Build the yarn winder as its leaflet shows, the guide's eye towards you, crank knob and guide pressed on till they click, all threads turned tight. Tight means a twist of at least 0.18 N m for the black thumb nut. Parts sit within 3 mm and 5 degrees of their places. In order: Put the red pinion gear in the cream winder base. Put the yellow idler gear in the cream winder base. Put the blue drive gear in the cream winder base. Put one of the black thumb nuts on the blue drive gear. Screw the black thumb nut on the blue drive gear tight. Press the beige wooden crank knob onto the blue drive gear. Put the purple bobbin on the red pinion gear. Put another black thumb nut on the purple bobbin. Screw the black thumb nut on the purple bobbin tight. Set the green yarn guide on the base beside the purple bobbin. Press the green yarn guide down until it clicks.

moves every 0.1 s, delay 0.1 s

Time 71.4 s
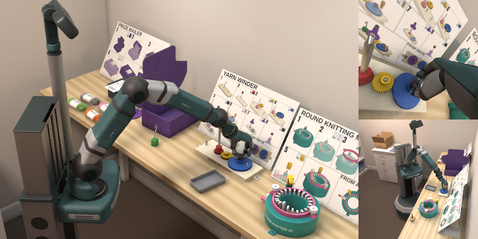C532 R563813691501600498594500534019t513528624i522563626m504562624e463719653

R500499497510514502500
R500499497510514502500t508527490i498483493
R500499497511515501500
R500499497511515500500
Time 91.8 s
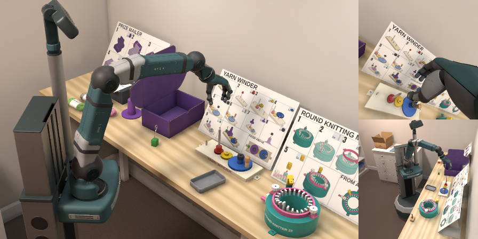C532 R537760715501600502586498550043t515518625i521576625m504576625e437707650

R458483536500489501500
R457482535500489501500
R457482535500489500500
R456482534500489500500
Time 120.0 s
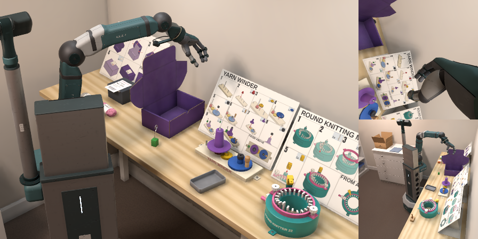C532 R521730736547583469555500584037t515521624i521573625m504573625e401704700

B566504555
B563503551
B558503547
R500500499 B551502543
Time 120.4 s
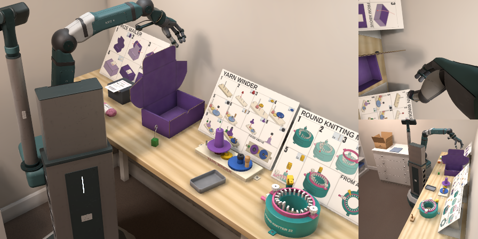C532 R500730784551583478539500592037t515521624i521573625m504573625e388704728

B544502537
B536502530
B527501522
R501500499 B517501512
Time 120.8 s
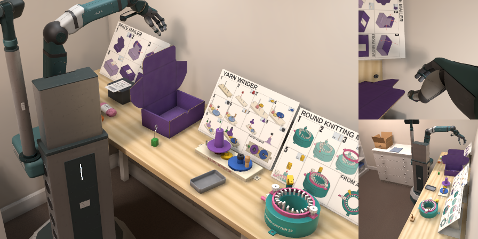C532 R479730817554583485527500596037t515521624i521573625m504573625e377704745

B507501506
hold
hold
hold
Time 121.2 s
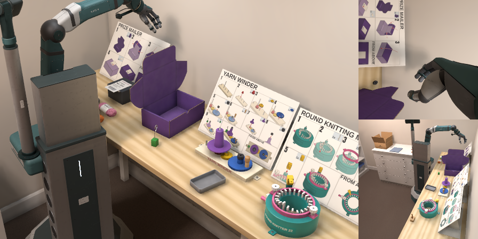C532 R473730825554583486524500597037t515521624i521573625m504573625e374704749

R502512498 B500500500
R504526496500501500500
R506539495500502500500
R507546495500502500500
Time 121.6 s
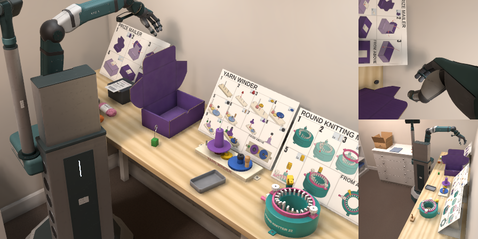C532 R474733825554583486525500597037t515521624i521573625m504573625e373704749

R508550496500502500500
R507550498
R508550500500501500500
R509550501
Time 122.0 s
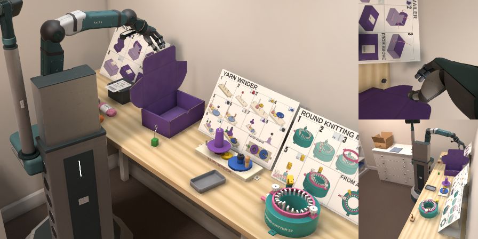C532 R477754823554583484528500596037t515521624i521573625m504573625e374704749

R509548503500501500500
R509545504
R510542505
R511540506
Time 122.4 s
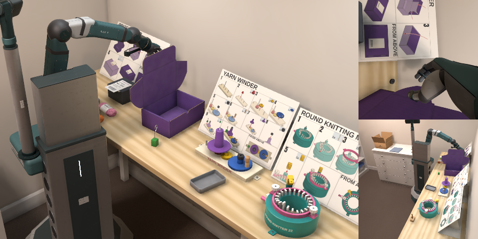C532 R482778824553583484529500596037t515521624i521573625m504573625e381705754

R511537507
R512534507
R513531507501501500500
R513528507
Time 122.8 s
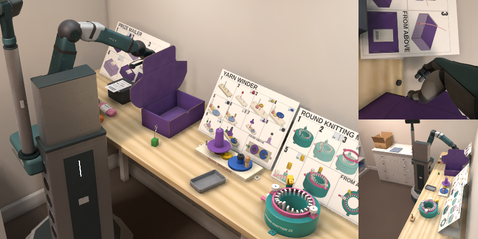C532 R487794827553583483529501596037t515521624i521573625m504573625e390708760

R514526508
R514525508
R515524508
R515522508500500500500
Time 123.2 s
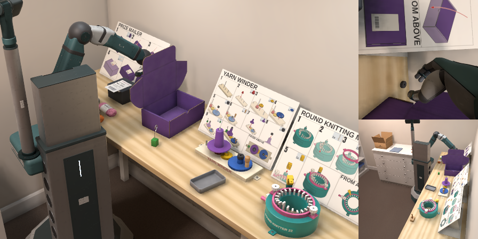C532 R493806830553583483530500595037t515521624i521573625m504573625e399713767

R514519508
R512517508
R509512505
R505506503
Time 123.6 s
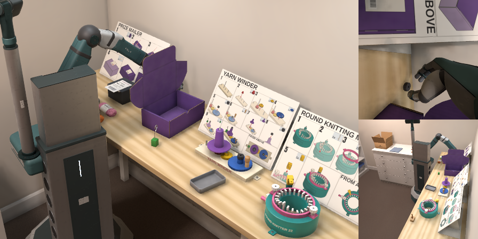C532 R499814833553583483531501595037t515521624i521573625m504573625e407719772

R502502501
hold
R500500500
hold
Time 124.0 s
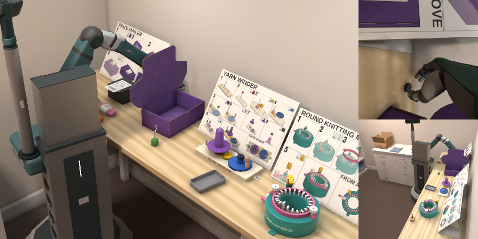C532 R501817834553583483531500595037t515521624i521573625m504573625e408720773

R501501500
R506506499500501500500
R511511498501502500500
R512514498
R509515499500501499500
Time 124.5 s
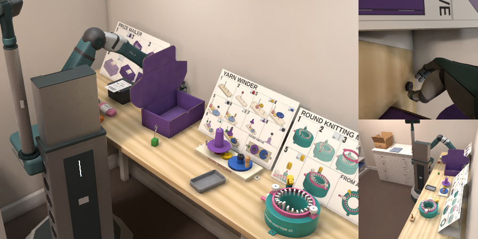C532 R504820834553583482533500595037t515521624i521573625m504573625e411722774

R505511500
R502507500
hold
hold
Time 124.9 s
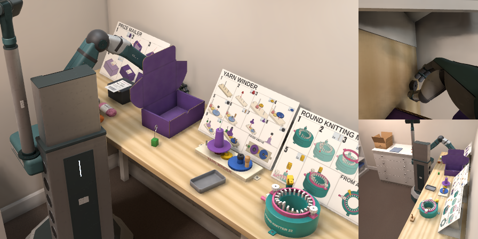C532 R506824833553583482533499594037t515521624i521573625m504573625e414725775

hold
Rt500504500i500496500m500495500
hold
Rm500495500
Rt500503500i500496500m500495500
Rt500503500i500496500m500495500
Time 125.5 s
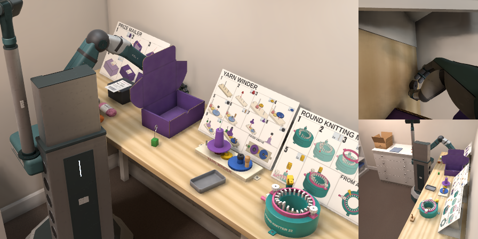C532 R506824834553583482533499594031t516524624i521570625m504569625e414725775

Rm500495500
Rt499503500i500496500m500495500
Rt499499500i500496500m500499499
Ri500496500m500500499
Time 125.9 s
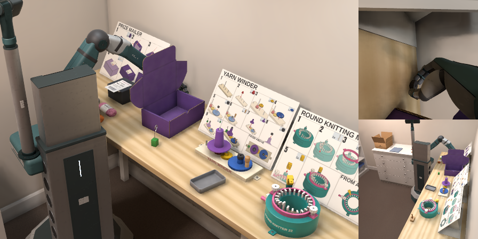C532 R506824834553583482533499594024t516526624i521566625m504564626e414725775

Rt500502500i501500500m500498499
Rt501509498i500498499m500496499
Rt501510498
R498497500t501507499
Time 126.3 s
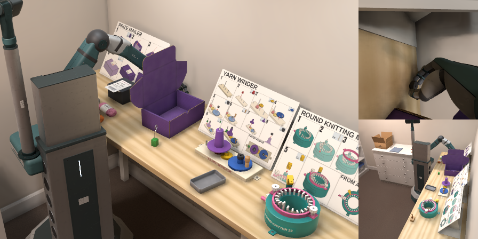C532 R506824834553583482533499594022t515526624i521564625m504562625e414725775

R496490500t501507499i500496499
R493485500500499500500t501507498i500494498m500497499
R490484499t501508498
R488485498t501509498i499493498m500496499
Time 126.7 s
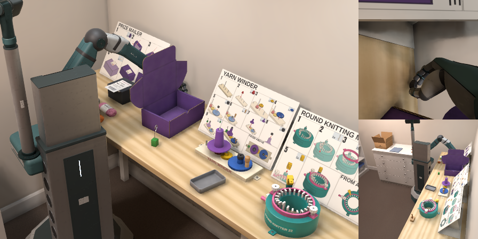C532 R505821834553583482533499595020t515528624i521565625m504561625e412723774

R486484497500499500500
R486483495
R485483494
R485481493
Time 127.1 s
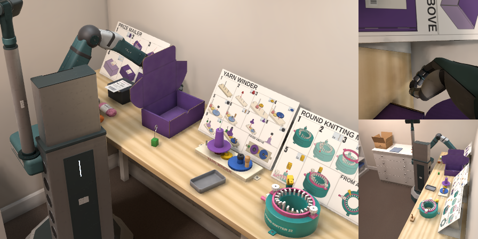C532 R498814832554582483531499595019t515528624i521564625m504561625e405717771

R485479492
R485477491
R485475491499500501500
R485471492
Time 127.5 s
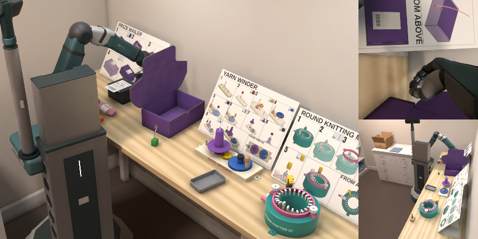C532 R493806829554583484531499595019t515528624i521564625m504561625e397712765

R486469493500499500500
R486467493
R487464493i500494499
R488460493
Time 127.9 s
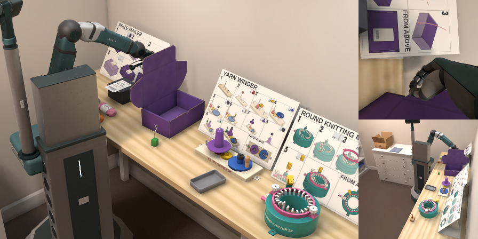C532 R486793826554583484530499595019t515528624i521564625m504561625e387707758

R489457494
R490454495
R491451495t501510498i499493498m501495498
R492447495t501511497i499492497
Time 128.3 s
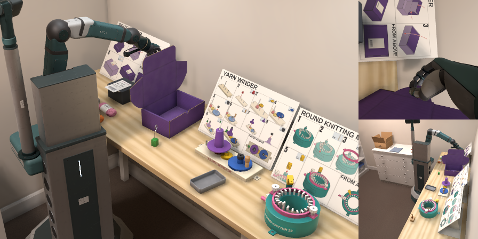C532 R481775823554583484529499596019t515528624i521564625m504561625e378705751

R494446496499500500500t501510498i499493498
R496446497t501512497i500492498
R497447497t501513497i500492498
R498452498500500500500t501511497i500493498
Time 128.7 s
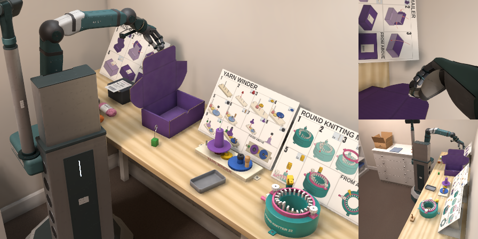C532 R477752821554583484529499596019t515528624i521563625m504561625e373704748

R499462499t501509498i499494498
R500476499
R500489499i499495498
Rm500496498
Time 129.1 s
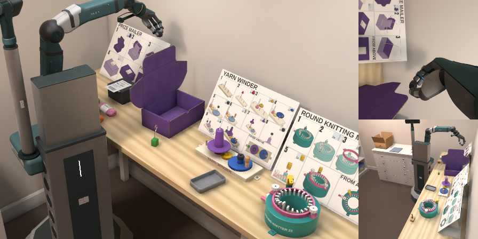C532 R476732821554583484529500596019t515528624i521563625m504561625e373704748

hold
hold
B498500498
B491500492
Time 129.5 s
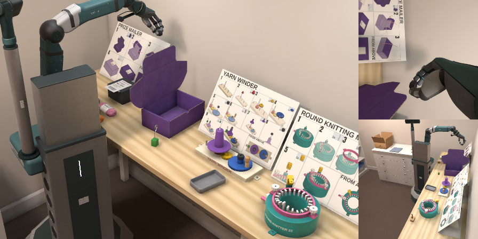C532 R476731820554583484529499596019t515528624i521564625m504561625e373704748

B481500484
B470501475
R501500499 B461501467
R501500499 B453502462
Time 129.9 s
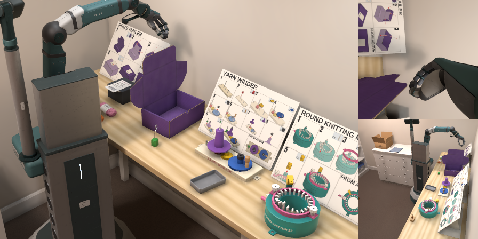C532 R484731809553583482533500594019t515528624i521564625m504561625e378704742

B446502456
B440502451
B437503447
R500500499 B434503444
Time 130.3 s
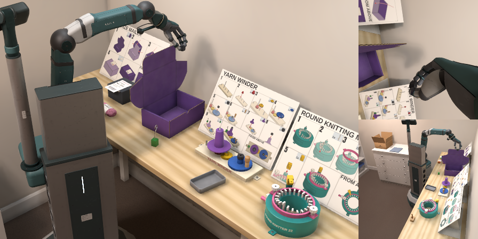C532 R505732774550583475545500589019t515528624i521564625m504561625e390704721

B433503445
B434503445
B436503445
B440503449
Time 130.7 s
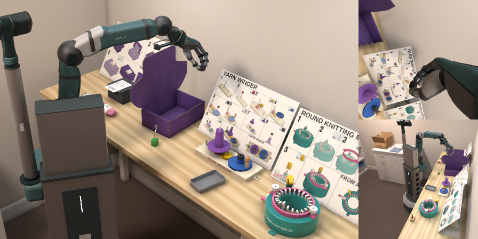C532 R522732731546583468558500581019t515528624i521564625m504561625e402704693

B445503454
B452502461
B460502468
B469501475
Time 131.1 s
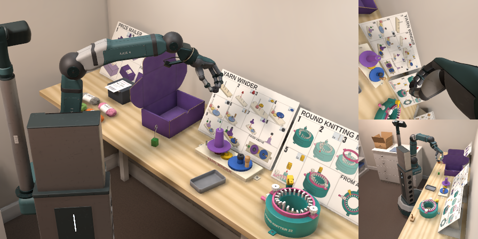C532 R533732682540583461571499570019t515528624i521564625m504561625e408704668

R500500501 B478501483
R500500502 B488501491
hold
hold
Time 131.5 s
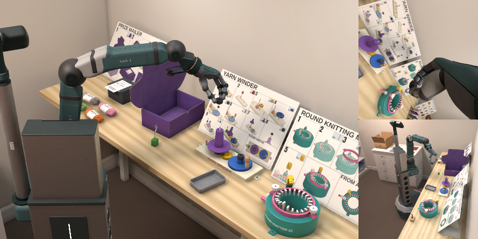C532 R535732664538583458575499566019t515528624i521564625m504561625e410704657

hold
hold
hold
hold
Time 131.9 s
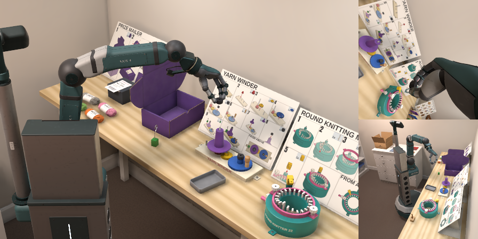C532 R535732665538583458575499566019t515528624i521564625m504561625e410704657

R500490503t500509498i500495499m501495498
R501482508500498499500
R502488518500496498500
R503499528500494497500
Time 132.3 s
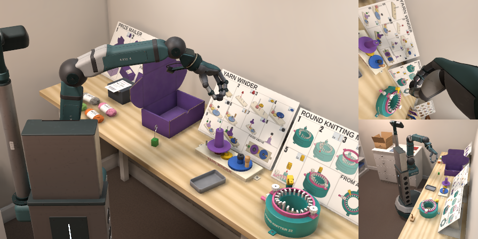C532 R536728666539583459574499567019t515528624i521564625m504561625e411704658

R505511538500492497500
R505521544500491496500
R505525547501490496500i499494498m500494497
R504525547501491496500t501511497i499493498
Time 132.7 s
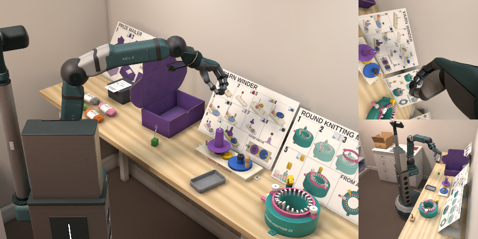C532 R538732681547581464566496575019t515528624i521564625m504561625e411704659

R505526547501491495500t502513497m500493497
R505529546501491495500t502513496i499492498
R503535540501493497500
R502542532501495497500
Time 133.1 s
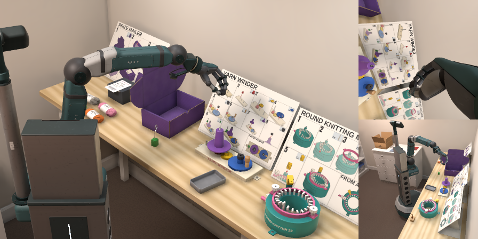C532 R541743701556578471555491583019t515528624i521563625m504561625e414705661

R501547523501496498500
R500549516501497499500
R500552511t501510498i500494498
R500550507501499499500t500508498i500495498m501495497
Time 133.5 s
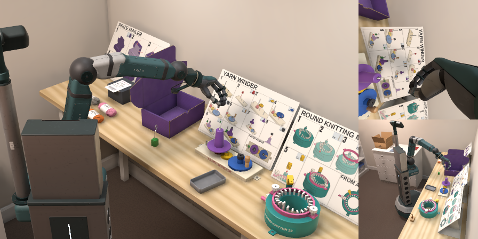C532 R542760710560576475550489586019t516528624i521563625m504561625e419705664

R500542504
R499533502i500495499
R499522501
R500512500
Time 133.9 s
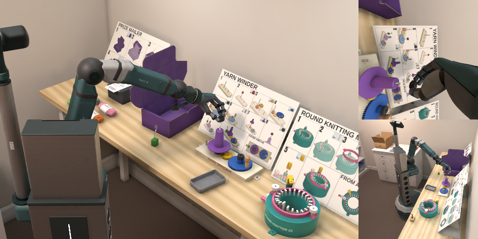C532 R542781713561576477548488587019t515528624i521563625m505561625e424707666

R500505500
hold
hold
hold
